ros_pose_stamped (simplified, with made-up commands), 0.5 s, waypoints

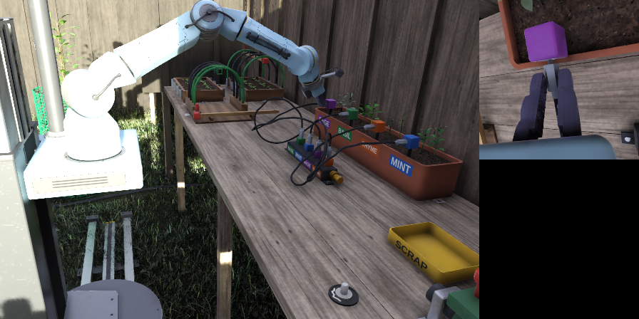R 818 82 144, 58 22 -79, 3 -97 -25, 13. Base. Camera 159 -1092 448, 27 89 -37, 96 -28 3
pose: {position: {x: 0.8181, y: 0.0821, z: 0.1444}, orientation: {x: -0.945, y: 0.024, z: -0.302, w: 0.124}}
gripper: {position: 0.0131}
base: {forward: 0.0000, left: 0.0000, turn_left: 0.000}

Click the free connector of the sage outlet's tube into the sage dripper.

pose: {position: {x: 0.8297, y: 0.0806, z: 0.1452}, orientation: {x: -0.942, y: 0.026, z: -0.311, w: 0.122}}
gripper: {position: 0.0002}
base: {forward: 0.0001, left: -0.0001, turn_left: 0.000}
